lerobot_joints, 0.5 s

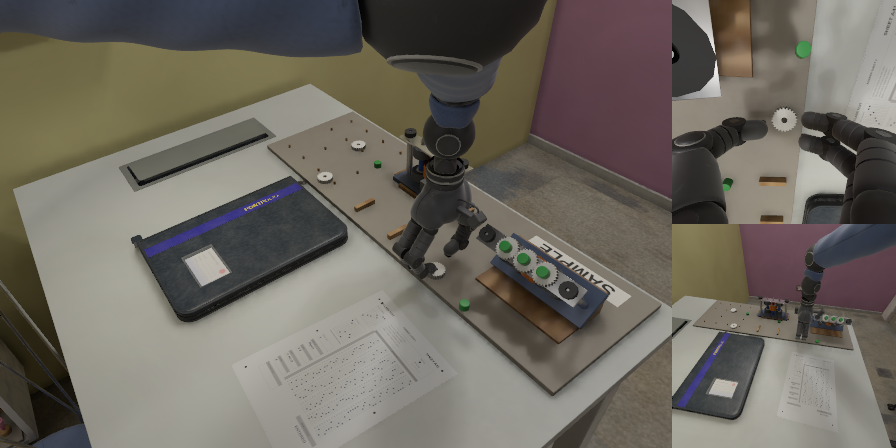R joints 72 92 -104 98 -59 -4 -45, 440 -789 45, -1 1 -100, -76 65 1, 37, tips 0 -31 159, 15 29 160, -15 29 160. Torso joints 791. Base. Camera -230 -836 705, 72 25 -65, 27 -96 -7
{"j1.pos": 71.9, "j2.pos": 92.2, "j3.pos": -103.7, "j4.pos": 98.2, "j5.pos": -59.1, "j6.pos": -3.6, "j7.pos": -44.6, "grip.pos": 25, "thumb_x.pos": 0.0, "thumb_y.pos": -30.9, "thumb_z.pos": 158.9, "index_x.pos": 15.2, "index_y.pos": 29.1, "index_z.pos": 160.1, "middle_x.pos": -15.2, "middle_y.pos": 29.2, "middle_z.pos": 160.2, "t1.pos": 791.2, "forward.pos": 0.0, "left.pos": 0.0, "turn_left.pos": 0.0}

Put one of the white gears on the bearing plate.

{"j1.pos": 70.8, "j2.pos": 91.2, "j3.pos": -104.3, "j4.pos": 97.1, "j5.pos": -57.5, "j6.pos": -3.4, "j7.pos": -47.9, "grip.pos": 25, "thumb_x.pos": 0.0, "thumb_y.pos": -30.8, "thumb_z.pos": 158.9, "index_x.pos": 15.2, "index_y.pos": 29.4, "index_z.pos": 159.9, "middle_x.pos": -15.2, "middle_y.pos": 29.9, "middle_z.pos": 160.1, "t1.pos": 791.2, "forward.pos": -0.1, "left.pos": 0.0, "turn_left.pos": 0.0}
